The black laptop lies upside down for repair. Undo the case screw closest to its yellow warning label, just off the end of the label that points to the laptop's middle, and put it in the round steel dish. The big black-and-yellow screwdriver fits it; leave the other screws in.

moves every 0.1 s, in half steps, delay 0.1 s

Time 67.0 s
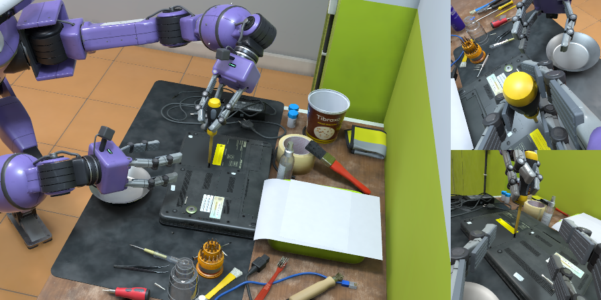C538 R478721522581517555556500417080e356745518 L504709544462565434413500550023e477701644

L508508499500440500500
L508508499502432499500
L509510501503426501500
L509510501503422501500
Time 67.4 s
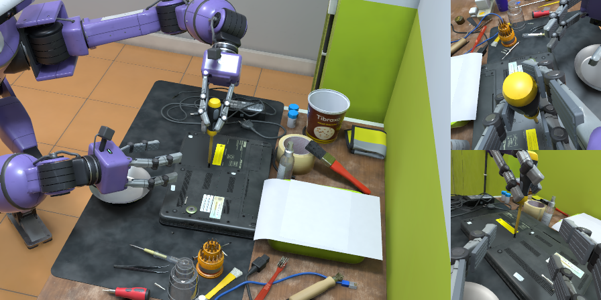C538 R478720522581517556556500417080e357745517 L505709543495564423400500507024e475700662

L507510502503422501500
L507510502503420501500
L509510503503420501500
L508508504501420502500e505480431
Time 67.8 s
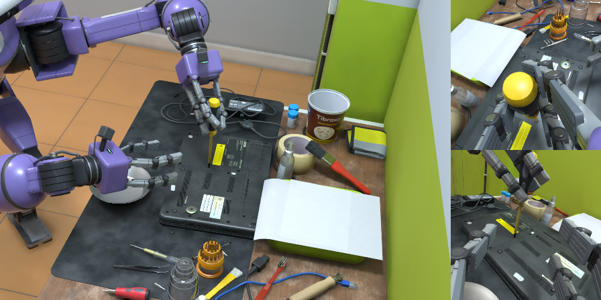C538 R478721522581517555556500417080e357745517 L507709544539564434414500449024e475699663

L508508506501420502500
L506508506500420500500
L504508505500420500500
L504508505502424499500
